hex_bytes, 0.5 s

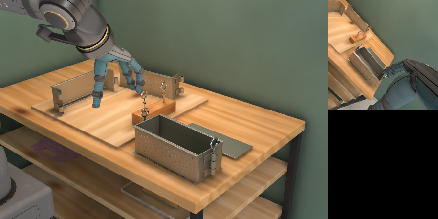R -89 347 796, 0 100 0, 65 0 76, 81, tips 13 -10 103, 18 89 104, 3 90 105. Base. Camera 600, 0 43 90, 100 0 0

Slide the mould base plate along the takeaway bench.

7FB807803800800800000800800800800800800800800800AB86477D3
